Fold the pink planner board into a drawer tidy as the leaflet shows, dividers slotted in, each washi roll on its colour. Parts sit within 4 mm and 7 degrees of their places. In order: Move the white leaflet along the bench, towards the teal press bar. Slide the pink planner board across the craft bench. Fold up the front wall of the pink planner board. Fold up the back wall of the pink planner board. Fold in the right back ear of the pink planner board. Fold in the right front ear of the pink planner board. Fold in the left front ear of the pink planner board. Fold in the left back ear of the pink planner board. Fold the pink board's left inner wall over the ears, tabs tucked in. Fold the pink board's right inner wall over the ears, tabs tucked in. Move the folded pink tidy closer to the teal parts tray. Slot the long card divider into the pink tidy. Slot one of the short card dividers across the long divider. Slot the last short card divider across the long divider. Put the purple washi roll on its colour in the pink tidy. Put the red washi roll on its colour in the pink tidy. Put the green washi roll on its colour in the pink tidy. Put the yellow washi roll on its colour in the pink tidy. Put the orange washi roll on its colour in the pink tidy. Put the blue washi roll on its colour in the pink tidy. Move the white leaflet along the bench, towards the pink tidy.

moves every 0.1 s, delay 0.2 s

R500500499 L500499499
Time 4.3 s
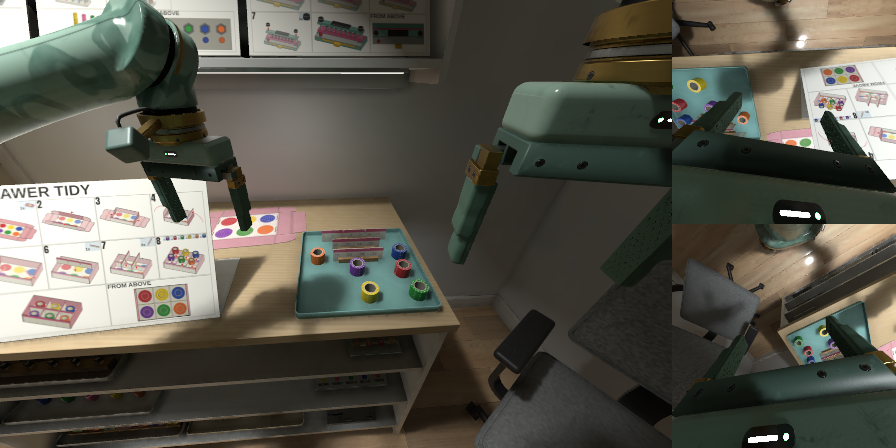C533 R541537289500600499402500521110e603499258 L449553329500600499402500519110e389520294

hold
L501500500501500500500
L503501502502500499500
R500499500 L506501503502500498500
L508502504503501497500e500500500
L511502506505501496500e500500500
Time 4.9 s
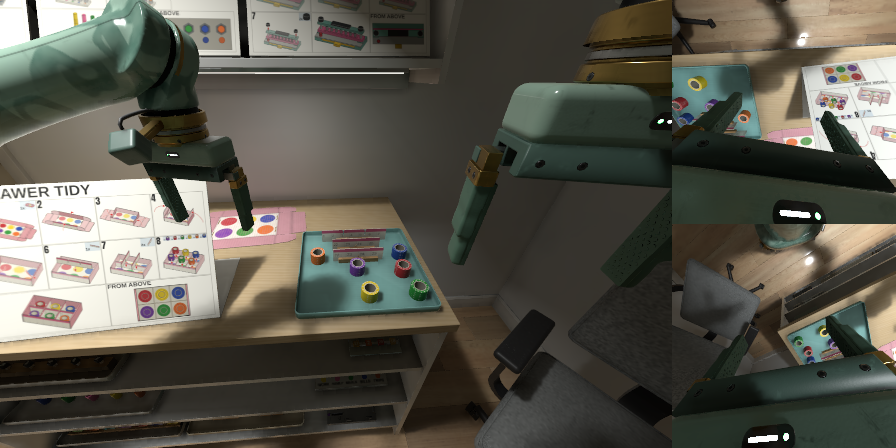C533 R541537289500600499402500521110e603499258 L450553330501600501402501519110e389520295

L513502508507501495500e500500500
L516502510508502494500e500502501
L518501512510503493500e501503502
L521500514511504492500e500502501
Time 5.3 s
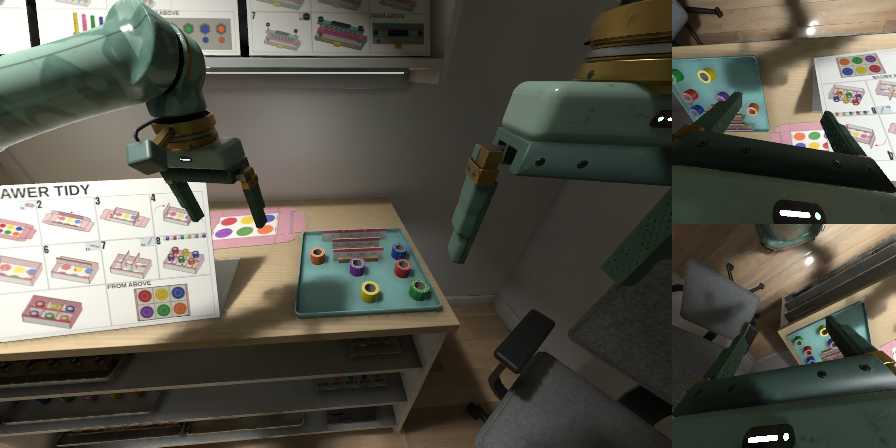C533 R541537289500600499402500521110e603499258 L455554333507599509402505521110e390520295

L524498517513505491500e502501502
L528496518516507490500e500504502
R500500499 L531493520519509489500e501503502
L533488520521511489500e501503502
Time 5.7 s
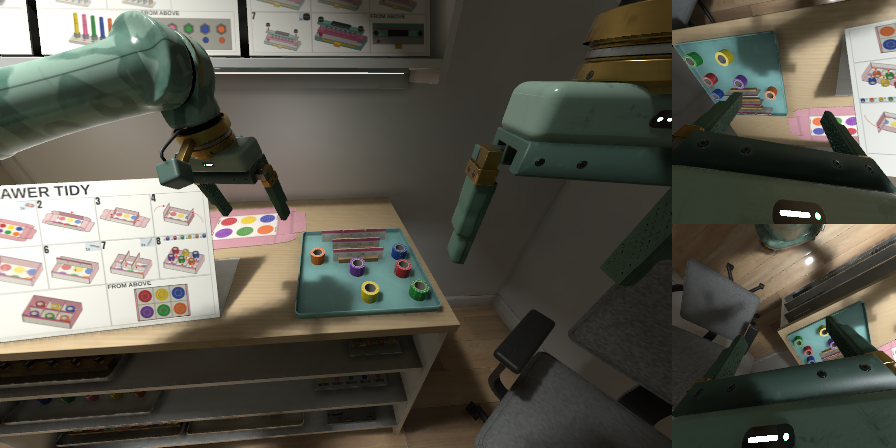C533 R541537289500600499402500521110e603499258 L465554340520595525405512529110e390521296

L536482518523513488500e499506502
L539477516526516487500e501504502
L541472512528518488500e501503502
L543466505531521488500e501506503
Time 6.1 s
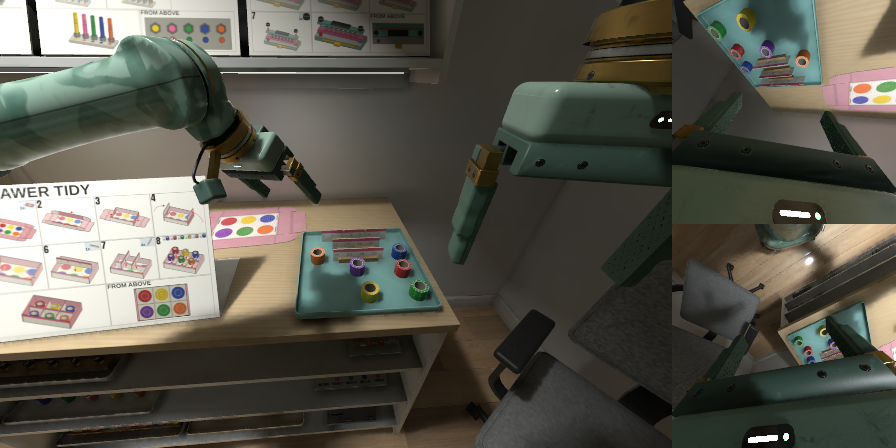C533 R541537289500600499402500521110e603499258 L480548349541578547414514550110e391522297

L544462496533524488500e501507503
L544458486535526489500e501506503
L543455473537528489500e501505503
L540457460539529490500e500505503
